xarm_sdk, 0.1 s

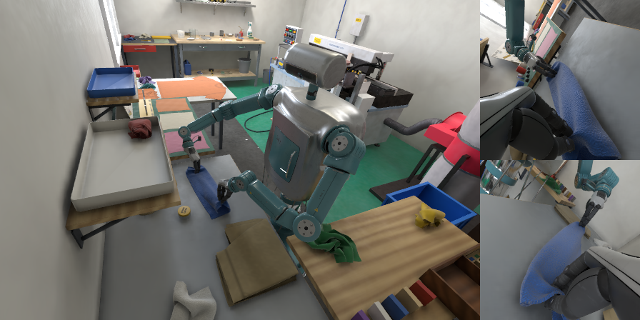R 455 -315 18, -1 17 -99, -10 98 17, 4, tips 17 37 125, 21 55 126, 5 55 126. L 410 -9 77, 28 0 -96, -19 98 -5, 0, tips 15 -34 124, 22 -50 125, 8 -49 125. Base. Camera 666 693 860, -35 -73 -59, -92 38 7
right.set_servo_cartesian([455.4, -315.2, 18.5, 170.2, 0.3, -174.3])
right.set_gripper_position(33)
right.move_thumb(17.0, 36.5, 124.7)
right.move_index(21.4, 54.9, 126.4)
right.move_middle(5.3, 55.5, 126.2)
left.set_servo_cartesian([409.7, -8.7, 77.2, -176.8, 16.1, -168.1])
left.set_gripper_position(0)
left.move_thumb(14.9, -34.5, 124.4)
left.move_index(22.0, -49.6, 125.4)
left.move_middle(8.1, -48.8, 124.8)
base.move(0.0, 0.0, 0.0)

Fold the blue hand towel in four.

right.set_servo_cartesian([453.9, -317.6, 14.0, 170.7, 0.1, -174.3])
right.set_gripper_position(0)
right.move_thumb(19.7, 70.0, 109.0)
right.move_index(18.9, 29.9, 114.3)
right.move_middle(5.1, 41.9, 119.9)
left.set_servo_cartesian([411.6, -10.5, 83.2, -176.2, 23.5, -168.0])
left.move_thumb(18.9, -67.1, 109.2)
left.move_index(18.1, -26.9, 113.5)
left.move_middle(5.4, -39.1, 119.6)
base.move(0.2, 0.1, 0.0)
